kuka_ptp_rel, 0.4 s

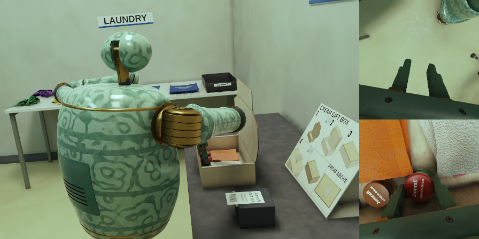R joints 85 -5 -94 70 106 -108 156, 488 55 47, 12 -13 -98, -71 -71 1, 48. L joints 105 82 -88 129 138 -119 -2, 348 353 198, 0 -1 -100, -100 0 0, 30. Torso joints 336. Base. Camera -579 -891 638, 67 69 -27, 70 -71 -8

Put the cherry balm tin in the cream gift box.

R: PTP_REL {A1 -0.32, A2 0.00, A3 -0.08, A4 -0.25, A5 -0.43, A6 0.31, A7 -0.31}
R: GRIP(42.3)
